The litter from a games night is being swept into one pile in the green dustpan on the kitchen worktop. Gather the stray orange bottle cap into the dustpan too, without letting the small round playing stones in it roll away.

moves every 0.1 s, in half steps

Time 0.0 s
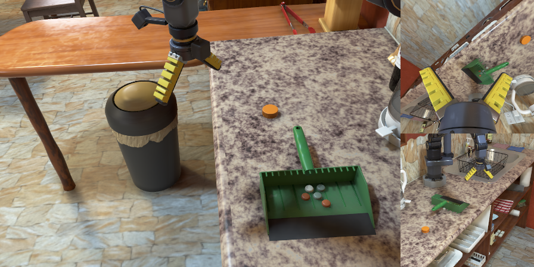C543 R492597386500600500570500572088e533537364

hold
R505502504500502500500
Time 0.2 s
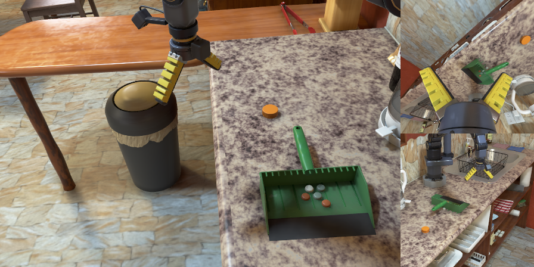C543 R492597386500600500570500572088e533537364

R513506514500506500500
R524514530500512500500
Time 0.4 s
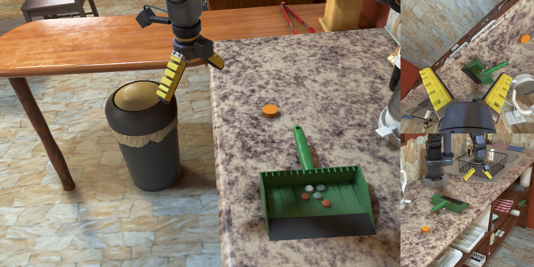C543 R494598388500600500572500570088e534537364

R539522547500520500500
R552528562500526500500
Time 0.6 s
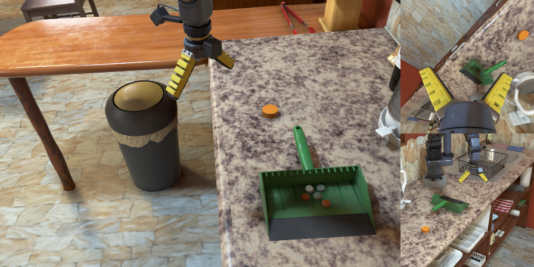C543 R498601394500600500577500563088e536537367

R560532571500528500500
R561536573500530500500
